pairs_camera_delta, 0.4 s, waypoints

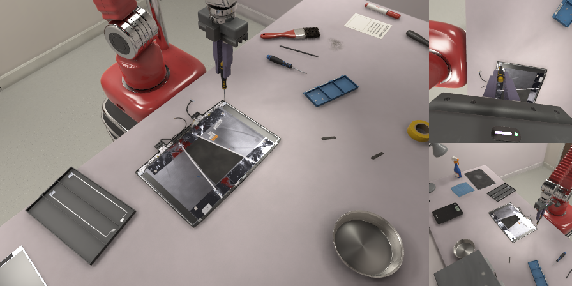R 25 -207 852, 4 60 80, 72 54 -43, 17. Camera 720, -6 -58 -82

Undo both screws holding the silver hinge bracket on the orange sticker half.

position x=-1 y=+1 z=+2 rotation rx=+2.8 ry=+25.7 rz=+36.4 grip=-9
